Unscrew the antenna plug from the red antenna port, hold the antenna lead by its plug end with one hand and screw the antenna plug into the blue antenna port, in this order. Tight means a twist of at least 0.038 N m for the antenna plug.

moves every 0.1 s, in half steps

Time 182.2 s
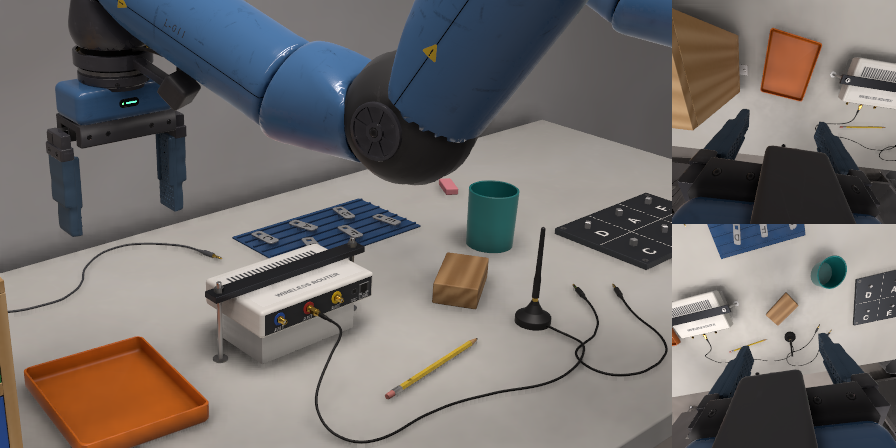C523 R544587556500600500578500563094e598552502 L451596472500600500578500563094e513555425

R500500500500500500460 L500500500500500500460
R496504487501502506460 L513498509502500498460
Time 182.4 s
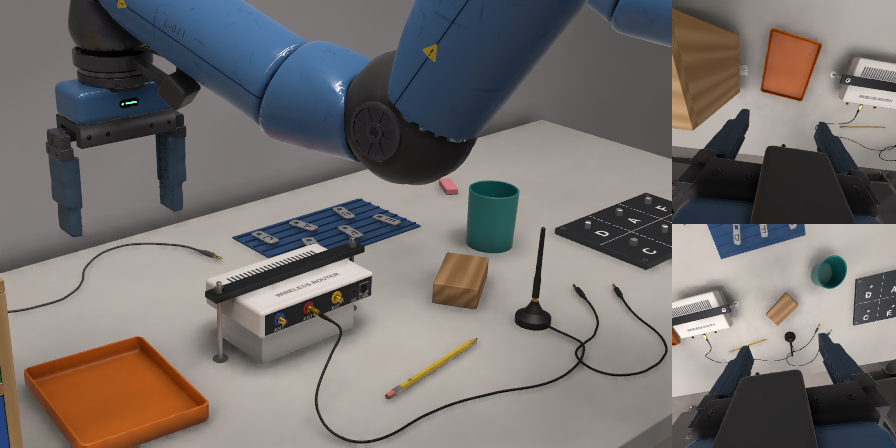C523 R544587555499600500578500562094e598552502 L451596472500600500578500563094e513555425

R492512468504504513460 L534498523505500495460
R486522444508506524500 L562498538506498491500
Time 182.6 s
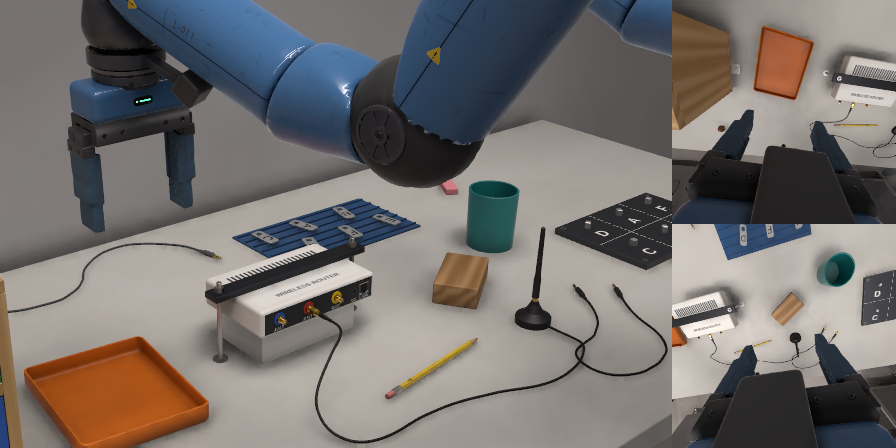C523 R543589551493600502579504561077e601554498 L456596475502600502577497563075e515556426

R480528423510508534460 L584500553509498487460
R476532412509510538460 L598504562511498486460
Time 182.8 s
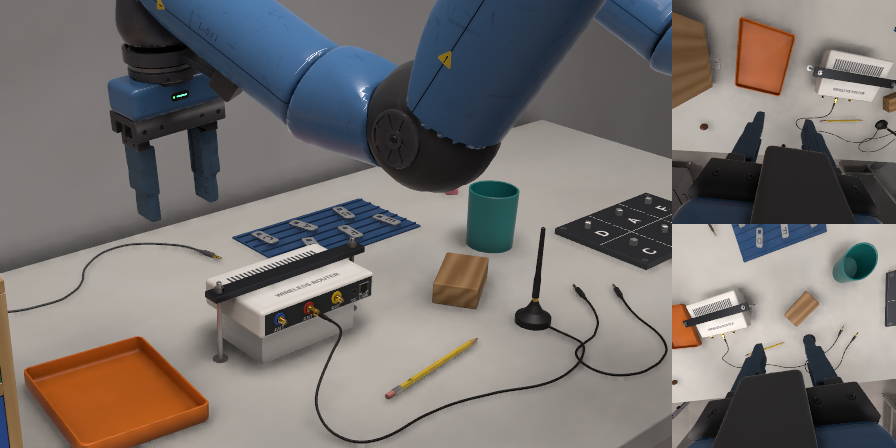C523 R540593542480598506580513559048e607560490 L465596482507600506577491563047e518557426

R475532410510512541467 L599508566513498486462
R472532411510512541500 L595516565513498486500
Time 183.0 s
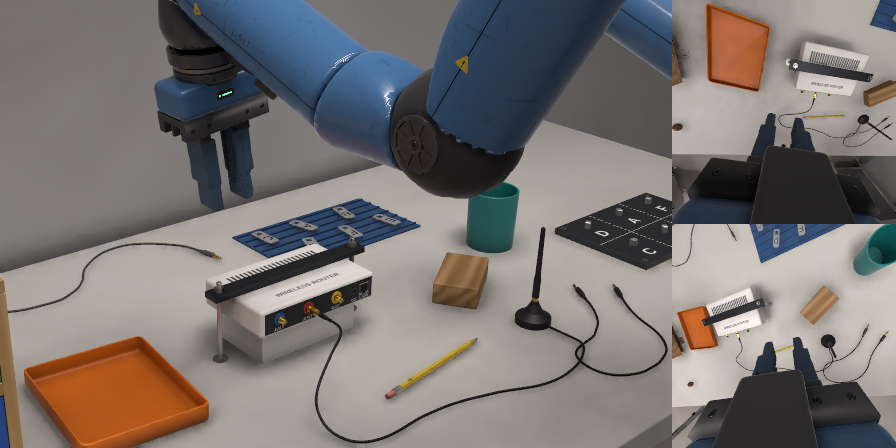C523 R537596532465593512580523556022e615564481 L476598489512599510576484564018e522558427

R470534411510510541500 L593524565513498484500
R468534412510510541500 L581526556511498486500
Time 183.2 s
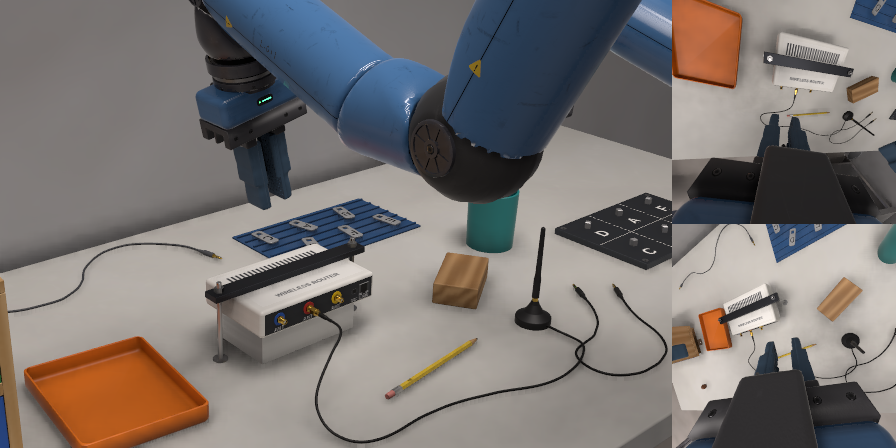C523 R534600522453586517578532554022e625567472 L486600496517597515574477563016e525559427

R468534414510510543500 L561526542508498489500
R467534416510510543500 L536518525
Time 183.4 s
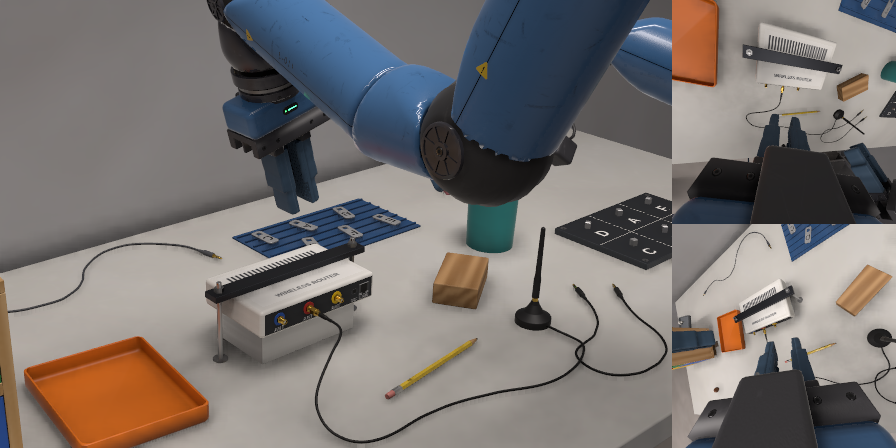C523 R530603513440577522574542552022e634568465 L492603500520596517573474563016e528560427

R467536416510512541500
R466534424509510538500 L502500500502500498500
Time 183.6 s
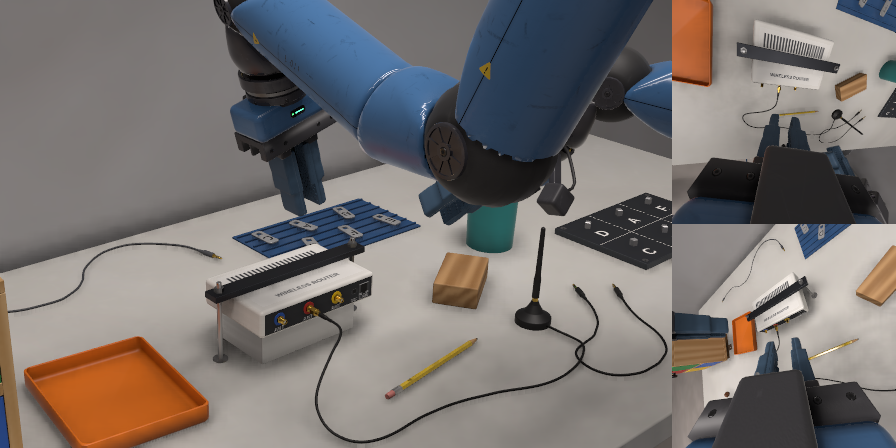C523 R527607504431567528570551550022e642568462 L493603501520596517573473563016e528560428

R466532432509508536500
R467530439508508532500
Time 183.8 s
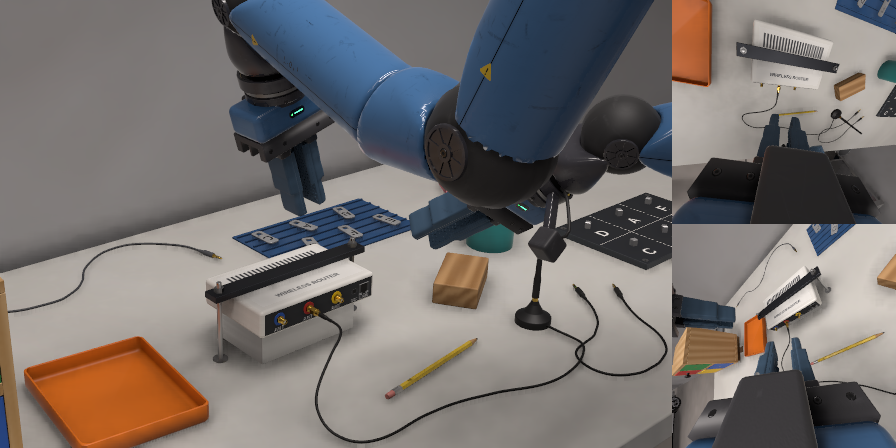C523 R523611496423554534563559550022e646567463 L493603501521596518573472563016e528560427

R471528448507506526500
R475522461506504522500
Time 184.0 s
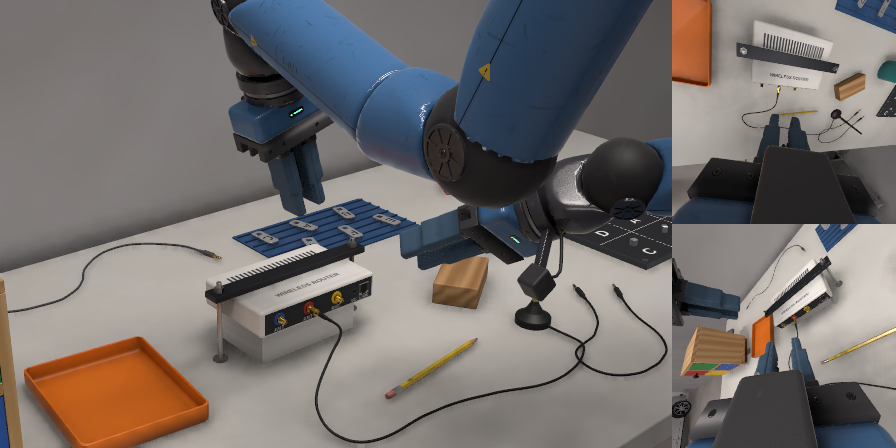C523 R520613492420548536560562550022e645567464 L493603501521596518573472563016e528560427

R484512477
R494502491499500504500
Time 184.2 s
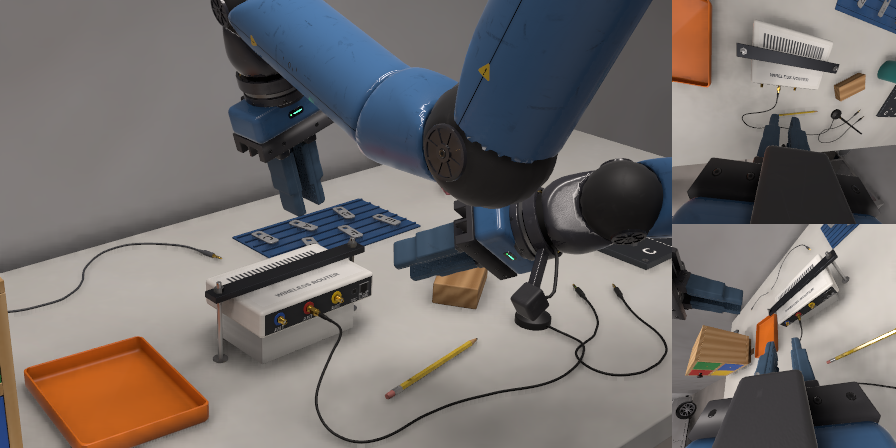C523 R519614490419546537558564550022e644567465 L493603501521596518573472563016e528560427

R500500498500500502500
hold
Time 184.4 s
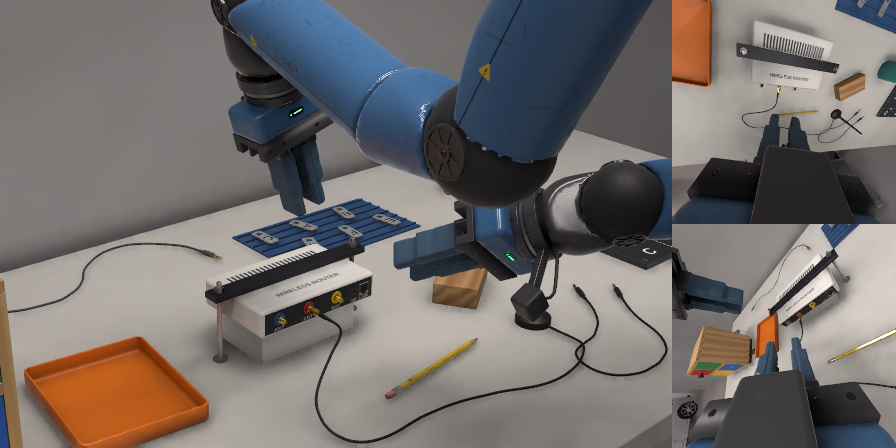C523 R519614490419545537558564550022e644567465 L493603501521596518573472563016e528560427

R500500500
L500502500
R500510500e500510500 L500510500e500510500
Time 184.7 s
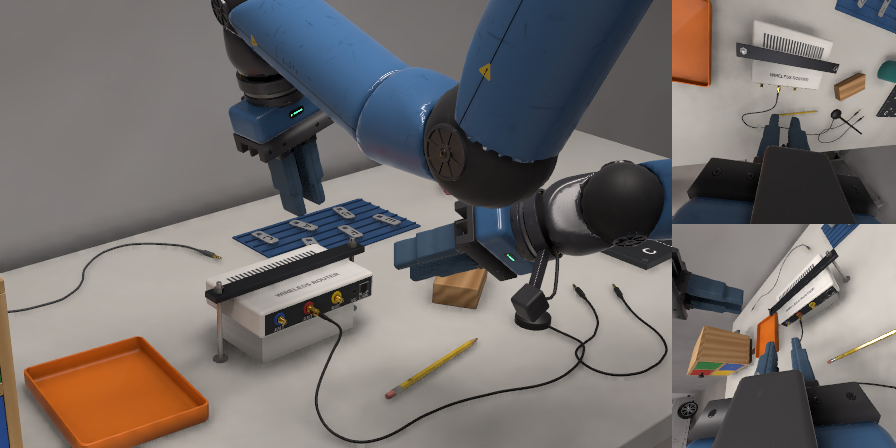C523 R519614490418545537558564550022e644567465 L493604501521596518573472563016e528560427

R500526500e500526500 L500526500e500526500
R500540500e500538500 L500540500e500538500
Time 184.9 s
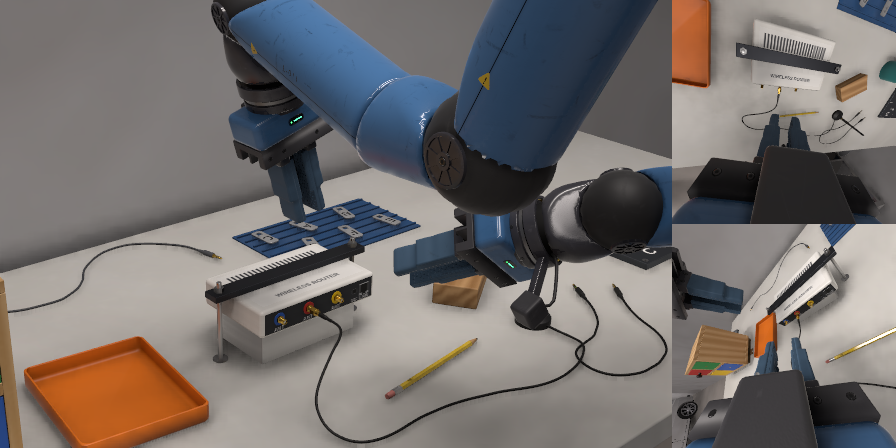C523 R519617490419545537558564550022e644570465 L493606501521596518573472563016e528562427

R500548500e498542500 L500548500e500542500
R500550500e498542500 L500548500e500542500
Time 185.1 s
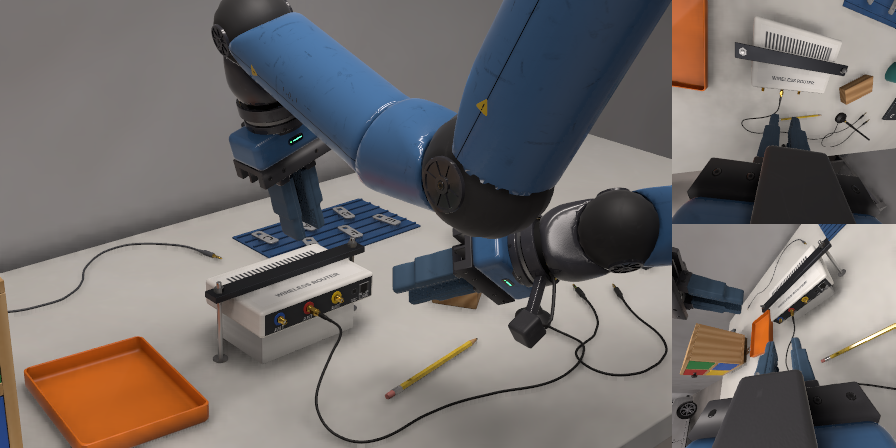C523 R519623490419545536558564550022e644575465 L493612501521596518573472563016e528567427

R500542500e500542500 L500542500e500542500
R500528500e504542501 L500530500e500540502
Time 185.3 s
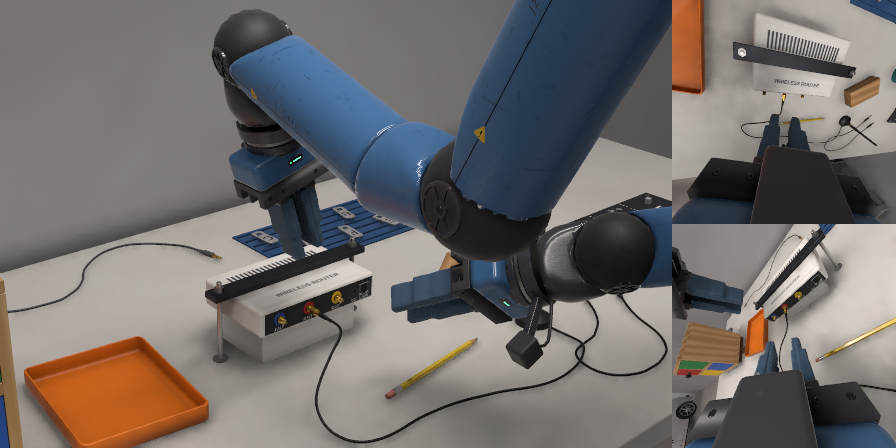C523 R519628490418545536558564550022e644579465 L493617501521596518573472563016e528572427

R500512500e504526499 Le500524502
hold
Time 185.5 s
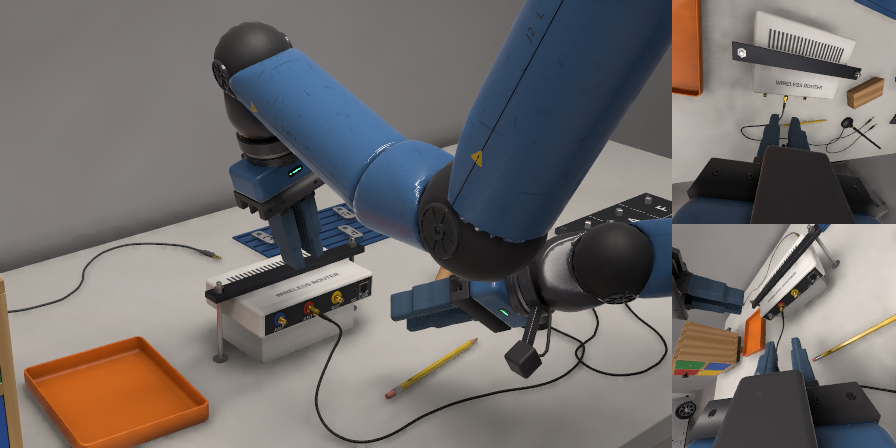C523 R519629490419545537558564550022e644583465 L493619501521596518573472563016e528575427

hold
hold
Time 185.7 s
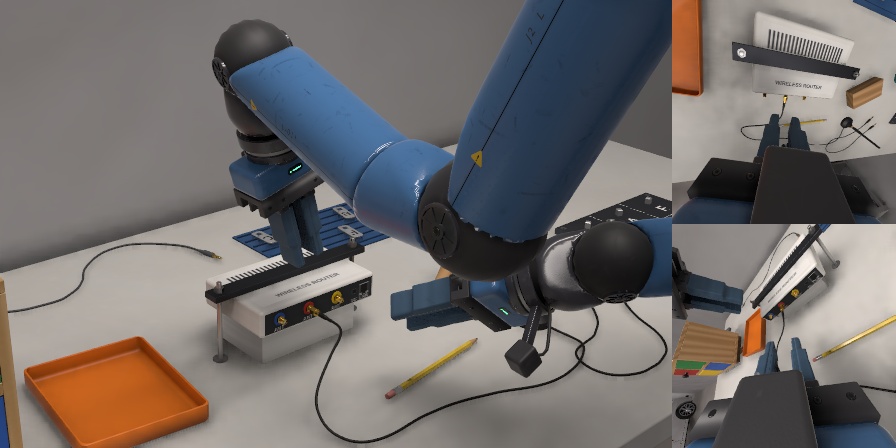C523 R519629490418545537558564550022e644582465 L493618501521596518573472563016e528575427

hold
R487508506 L511512508490500510500
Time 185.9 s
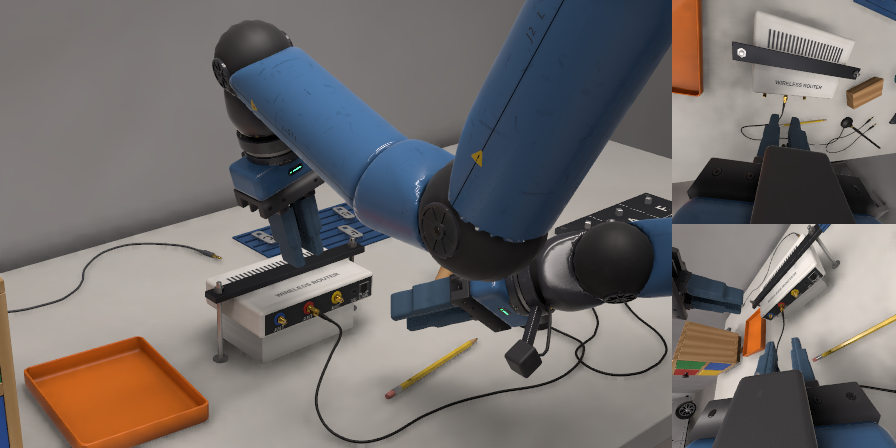C523 R519629490418545536558564550022e644582465 L493619501520596517573474563016e528575427

R473516511 L521524516479500523500
R466520518 L523532519476500528500
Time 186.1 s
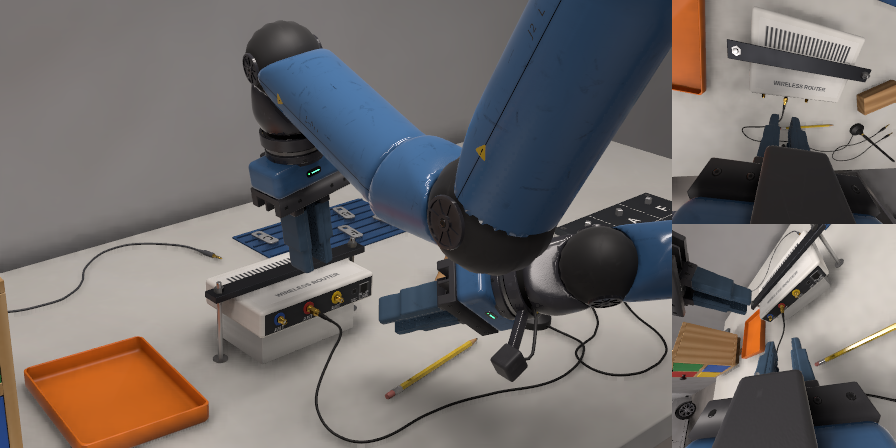C523 R515632492418545537558564550022e641583465 L496622503510599509575487565016e530574430

R461522521 L519536516476500530500
R460524519 L512540512476500530500
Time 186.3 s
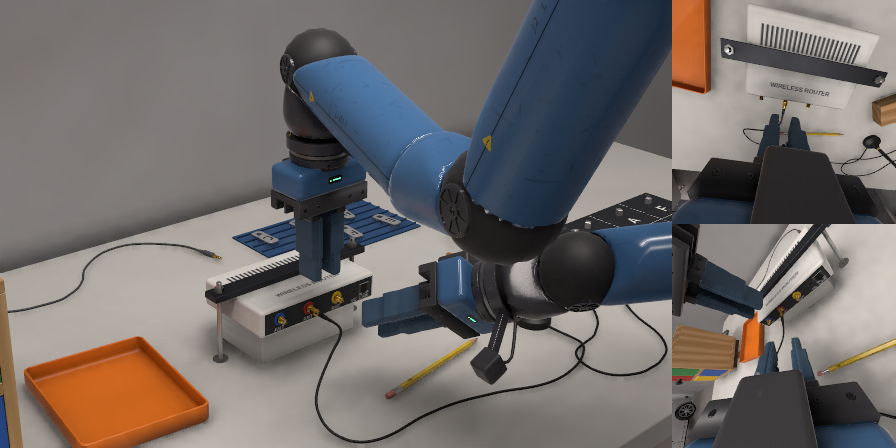C523 R511634494418545537558564550022e636583465 L498626505499600499576501565016e533574433

R458524518500498500500 L509540508474500530500
R458524518 L504538503474500530500
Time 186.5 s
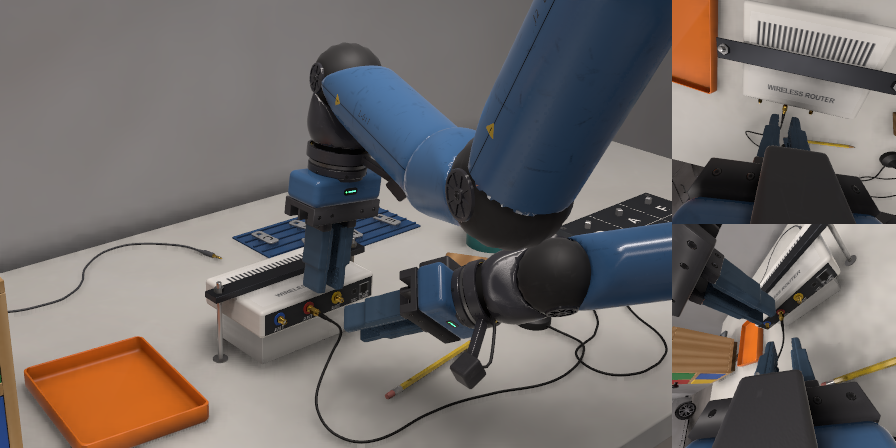C523 R506637496418545536557564551022e630583466 L498631505488599489575516565016e535573436

R460522517 L500536500476500528500
R471518513 L498532498479500526500
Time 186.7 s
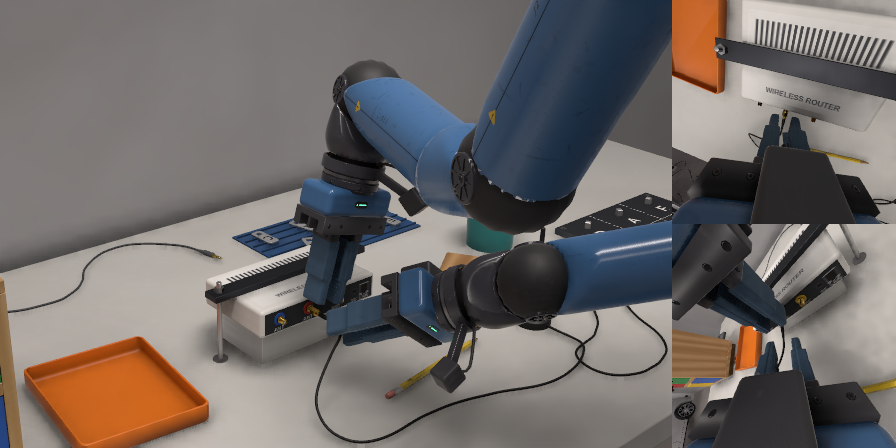C523 R502639498418545536557564551022e624582466 L498635505478595480572530563016e536571440

R482510509 L497526495479500524500
R493504503 L497518495487500516500
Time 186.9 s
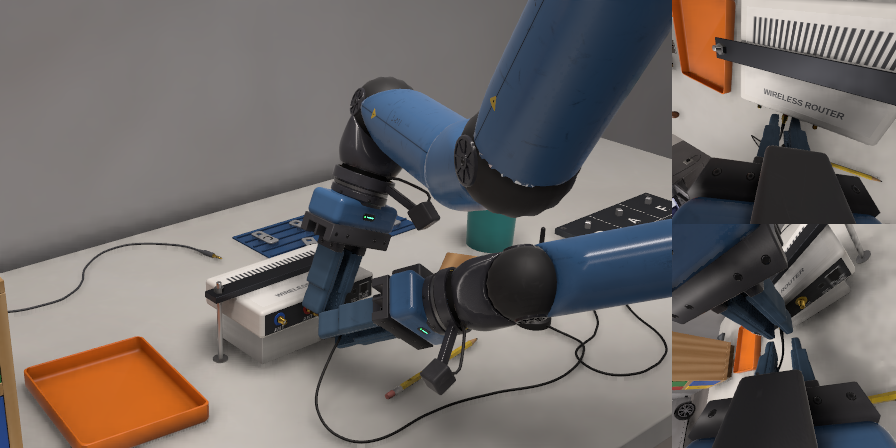C523 R500640499418545536557564551022e621582467 L498638505470592473569540560016e537569444

R498500500 L497514495
hold
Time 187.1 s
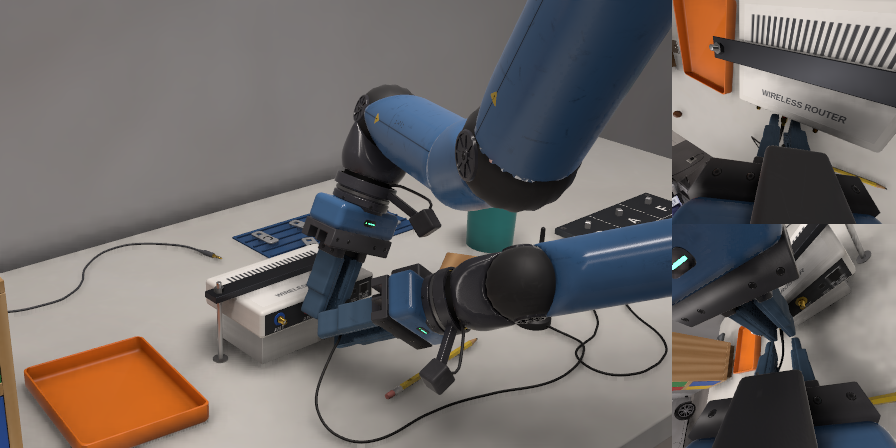C523 R500640499418545536557564551022e621582467 L497639504469591472569541560016e537568445

L498502498
hold
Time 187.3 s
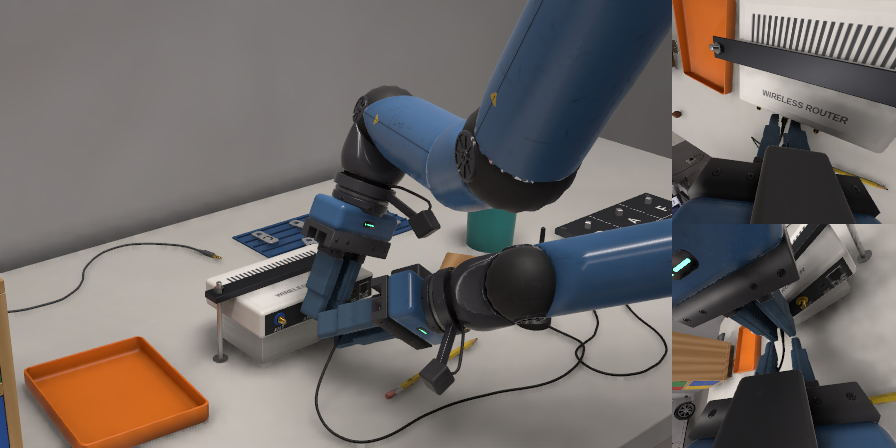C523 R500640499418545536557564551022e621582467 L497639504469591473569541560016e537568445

hold
hold
R502500500500500500478 L502498500500500500484
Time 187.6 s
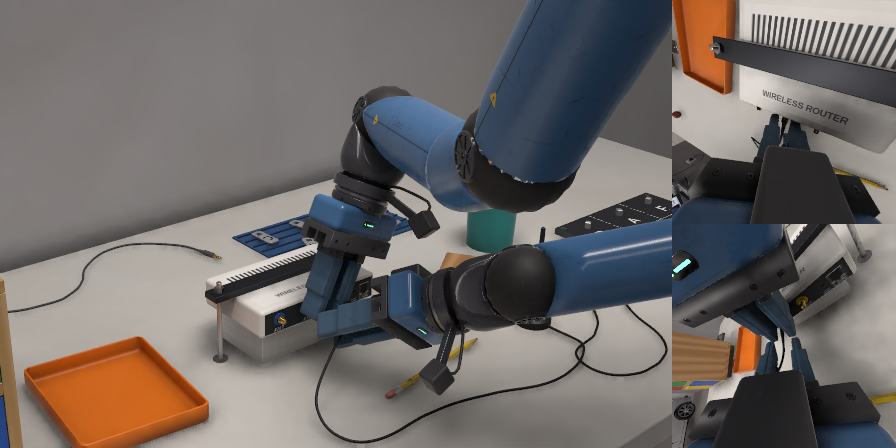C523 R500640499418545536557564551022e621582467 L497639504469591473569541560016e537568445

L500498500
hold
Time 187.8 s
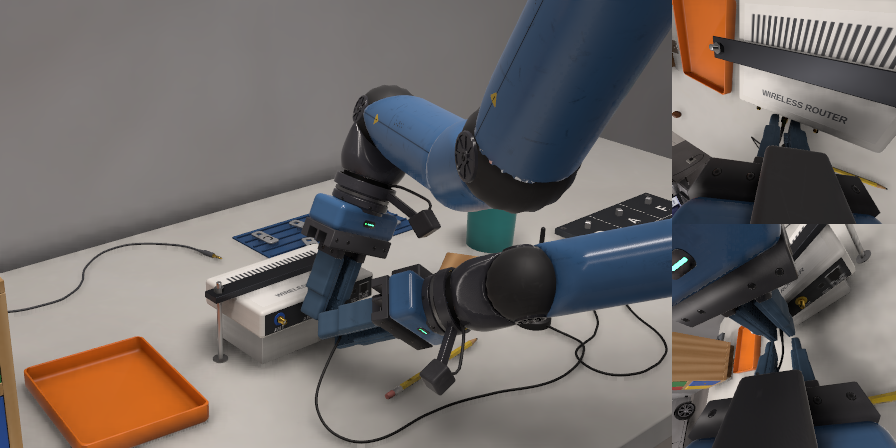C523 R500640499418545536557564551017e621582467 L497639504469591473569541560009e537568445

L500500500
hold
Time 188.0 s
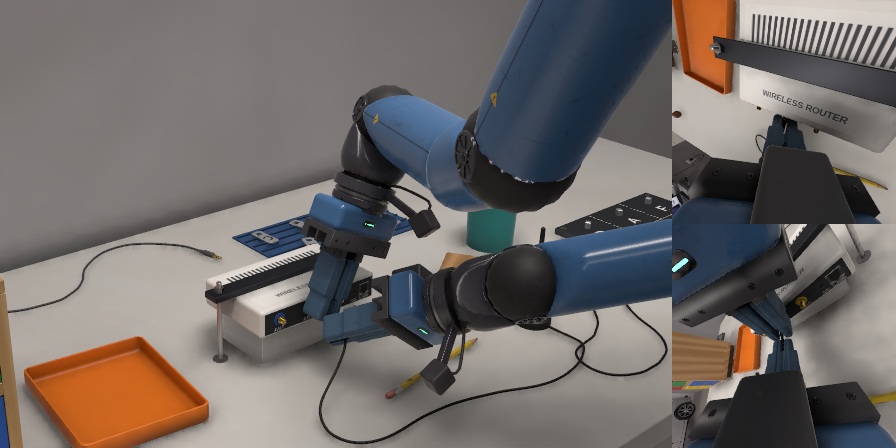C523 R500640499418545536557564551003e621582467 L497639504469591473569541560008e537568445

hold
L500500500503500496500
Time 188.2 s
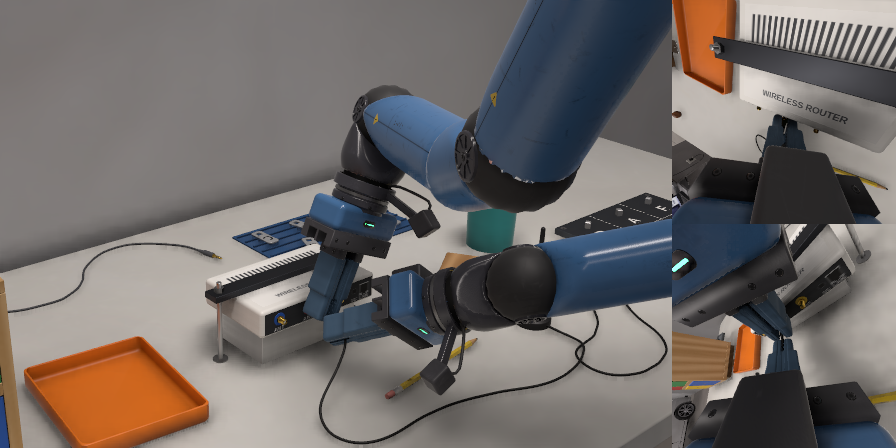C523 R500640499418545536557564551003e621582467 L497639504469591473569541560008e537568445

L500502500516500483500
L502502500526500468500
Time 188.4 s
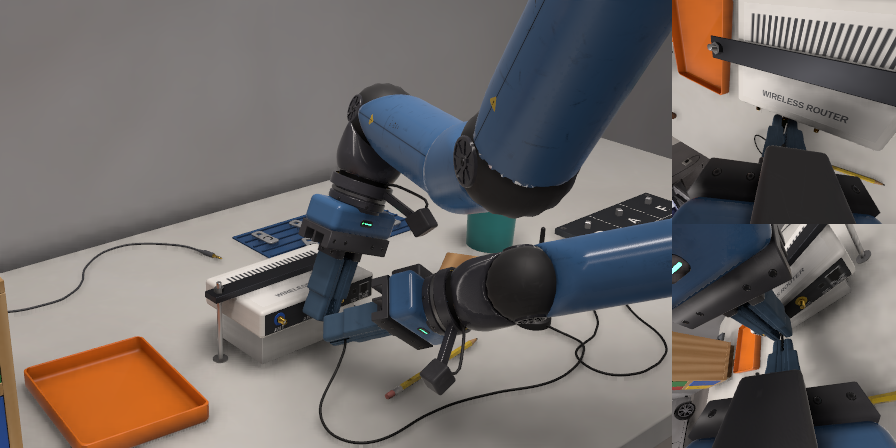C523 R500640499418545536557564551003e621582467 L497639504474594477571534562008e536570443

R498500500 L502502500532500463500
L502500500532500463500
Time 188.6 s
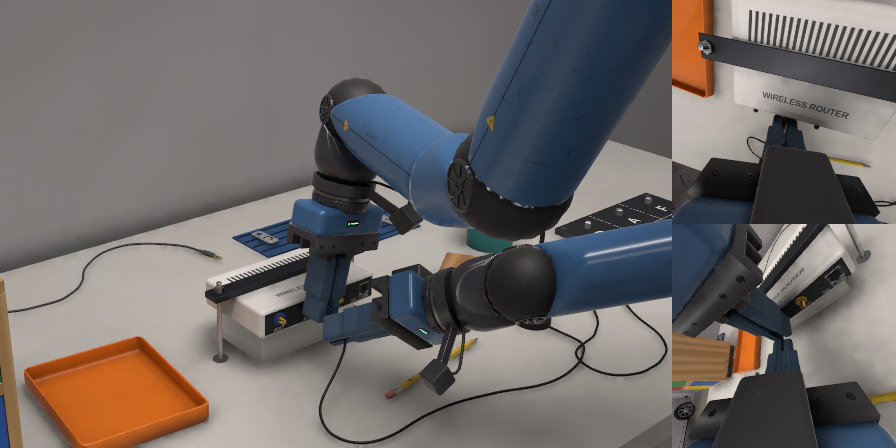C523 R500640499418545536558564551003e621582467 L497639504488599489575516565008e534572437

L502500502532500463500
L502500502532500463500
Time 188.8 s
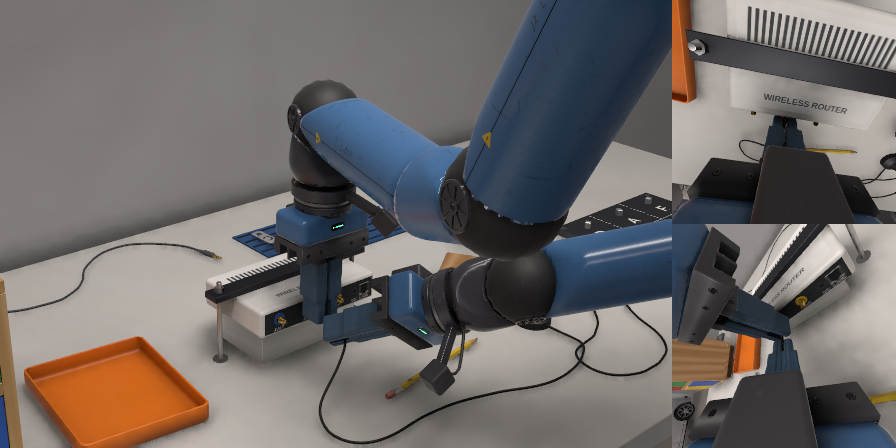C523 R500640499418545536558564551003e621582467 L497639504503600502576497565007e533574433

L502500502533500464500
L502500502533500464500
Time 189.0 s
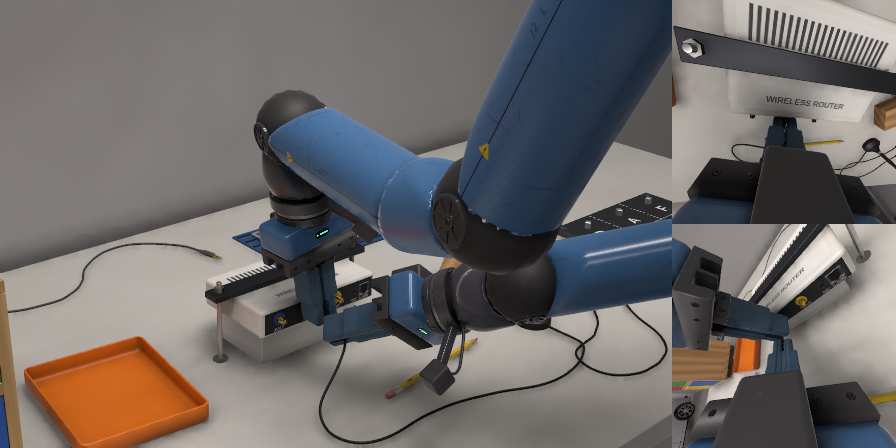C523 R500640499418545536557564551003e621582467 L498639505517598514574478564007e531575429

L502500502532500463500
L502500502532498463500
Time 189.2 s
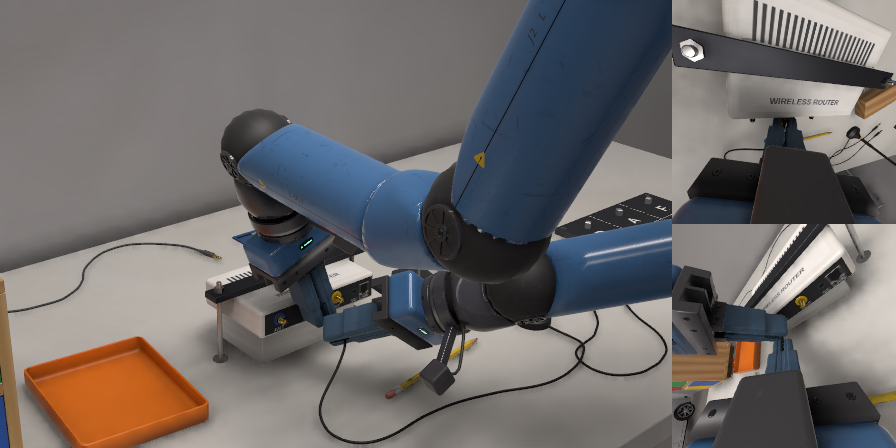C523 R500640499418545536558564551003e621582467 L498639505531592526569460560007e528575427

L502500502532498463500
L502498502529500465500
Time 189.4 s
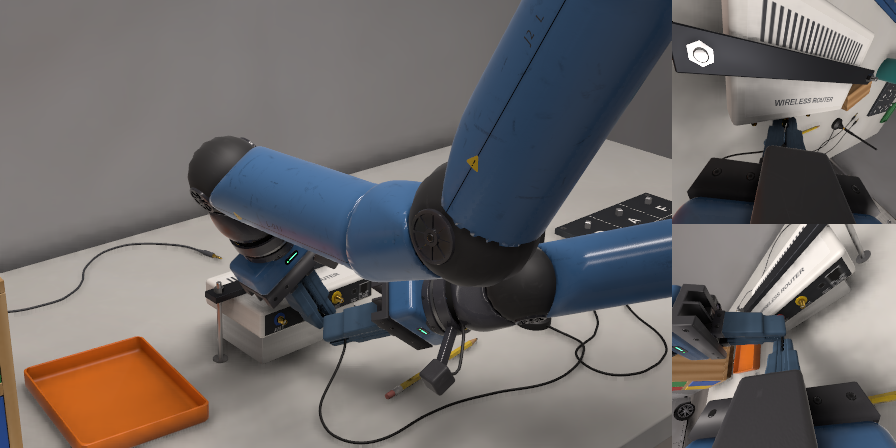C523 R500640499418545536558564551003e621582467 L498639505543582538562443554007e526575425

L500498502518500479500
hold
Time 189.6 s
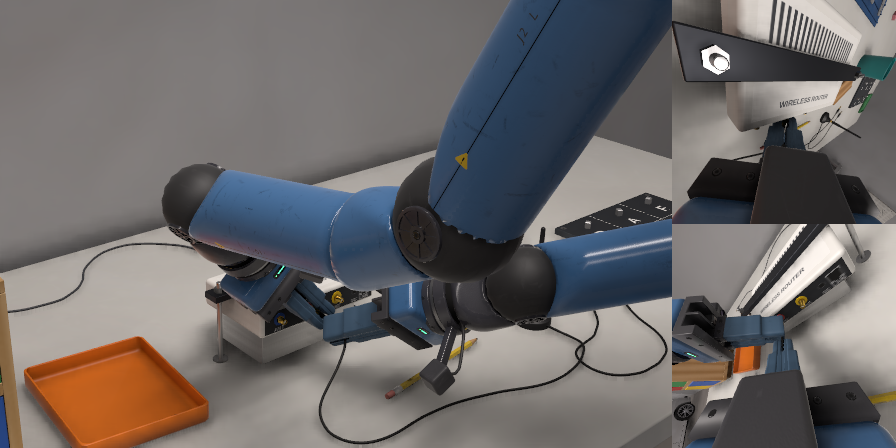C523 R500640499418545536558564551003e621582467 L498639505551574544556433549007e523574425

hold
L500500502500500500510
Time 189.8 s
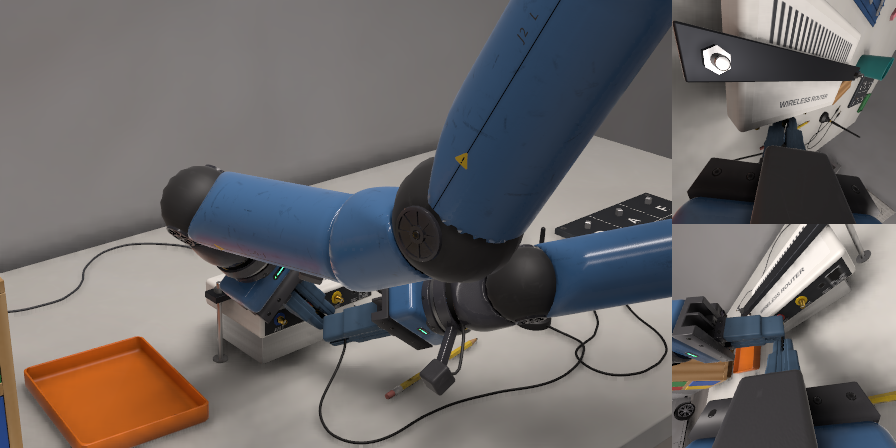C523 R500640499418545536557564551003e621582467 L498639505551574544556433549007e523574425

L500500502500500500506
hold
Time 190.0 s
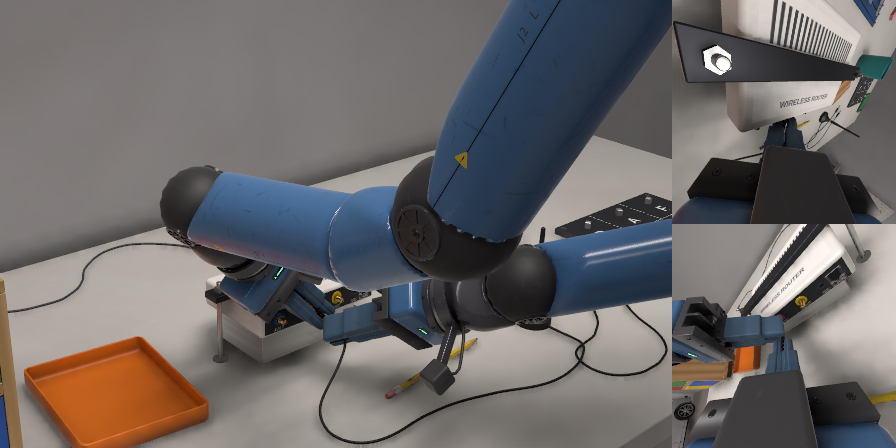C523 R500640499418545536558564551003e621582467 L498639505551574544556433548007e523574425

hold
hold
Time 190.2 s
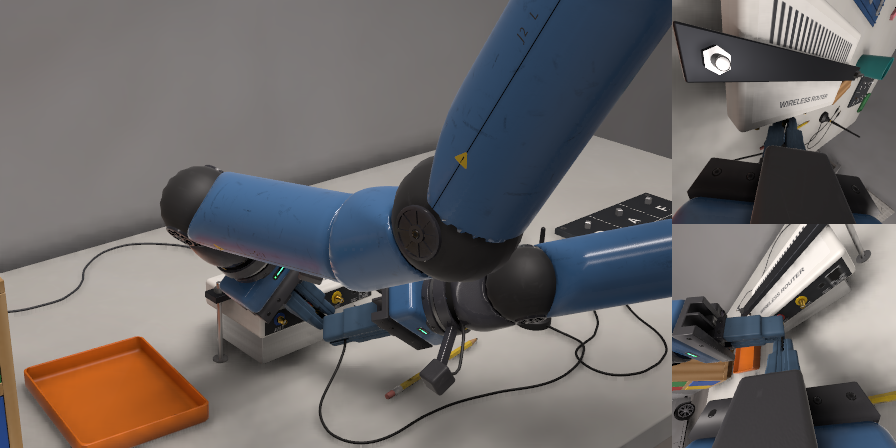C523 R500640499418545536558564551003e621582467 L498639505551574544556433548007e523574425

hold
hold
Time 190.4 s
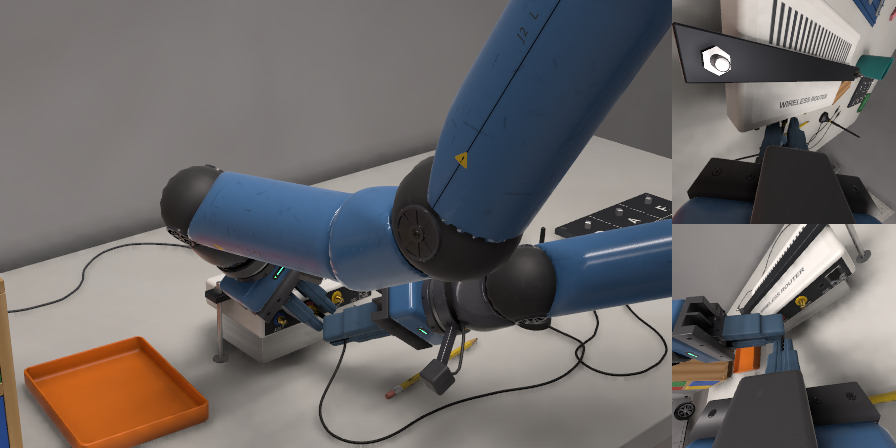C523 R500640499418545536557564551003e621582467 L498639505551574544556433548013e523574425

hold
L500500498497500504500
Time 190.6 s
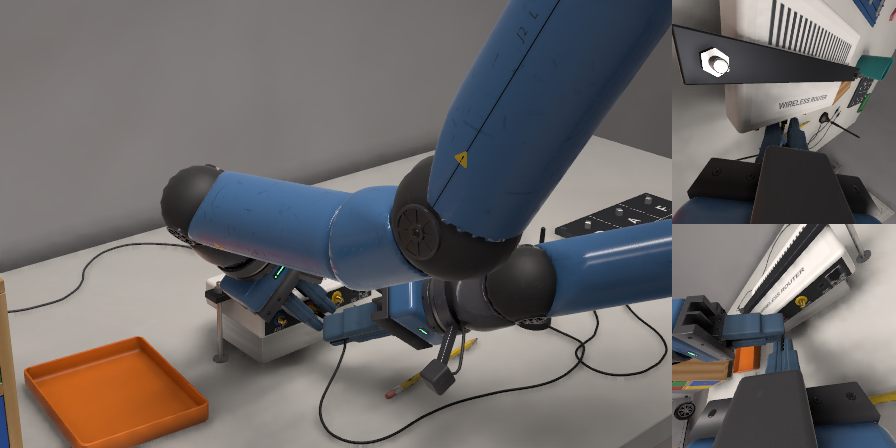C523 R500640499418545536557564551003e621582467 L498639505551574544556433549013e523574425

L500500498487500514500
L500500500479500524500
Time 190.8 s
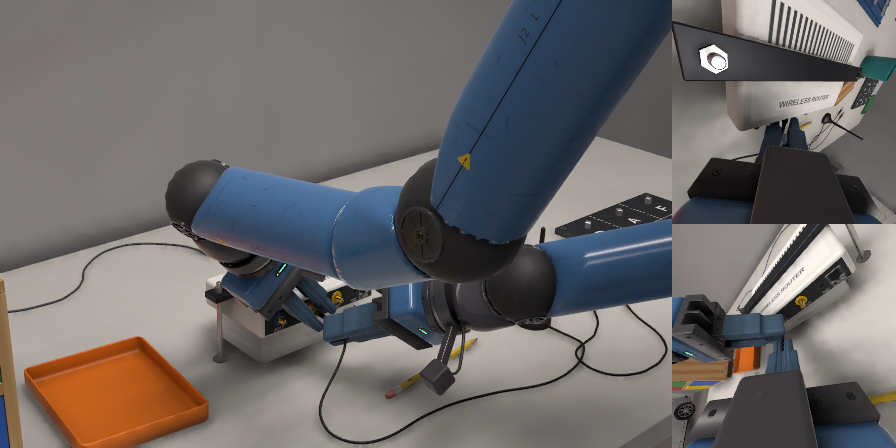C523 R500640499418545536558564551003e621582467 L498639505545580539561440553013e526575425

L500500500474500530500
L500500498472500531500
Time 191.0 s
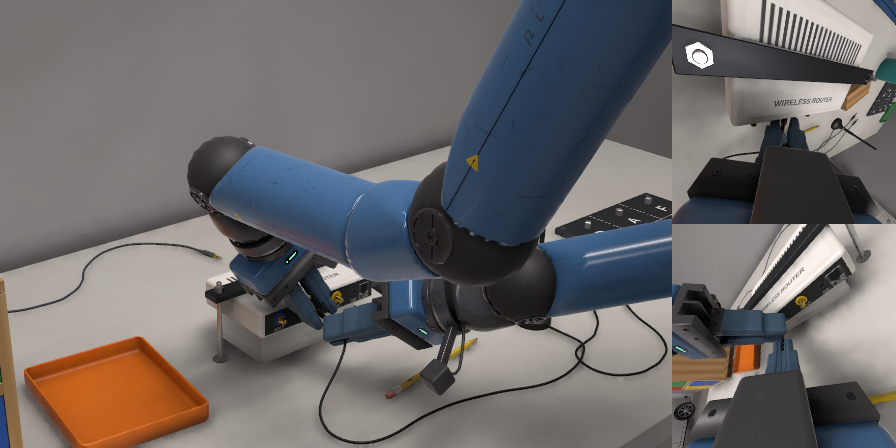C523 R500640499418545536557564551003e621582467 L498639505538587533565450557013e527575426

L498500500474500532500
L498500500476500530500
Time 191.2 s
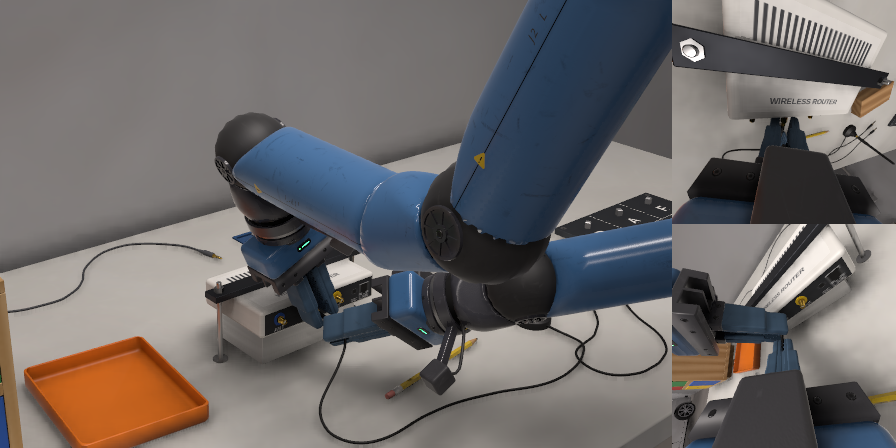C523 R500640499418545536557564551003e621582467 L498639505527593524571464561013e529575427

L502498502484500517500
L505498505
